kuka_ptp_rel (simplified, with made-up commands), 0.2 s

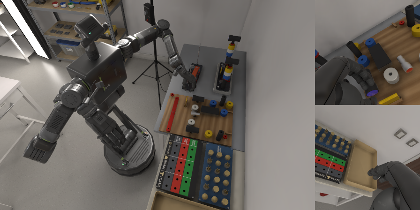R joints 97 64 -47 115 -95 109 -134, 381 -306 450, 0 0 -100, 100 0 0, 96, tips 15 -12 123, 21 106 124, 4 106 125, -13 107 122, -28 104 102. L joints 96 77 -109 122 50 -57 80, 437 326 152, 5 -16 -99, -96 -29 0, 20, tips 15 -30 125, 23 -64 125, 6 -65 125, -10 -40 66, -21 -39 60. Torso joints 382. Base. Camera 770 -511 1126, -36 50 -79, 84 54 -5

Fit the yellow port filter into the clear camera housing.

L: PTP_REL {A1 -3.08, A2 -1.51, A3 -0.71, A4 -0.67, A5 -4.07, A6 1.51, A7 3.43}
L: GRIP(20.1)
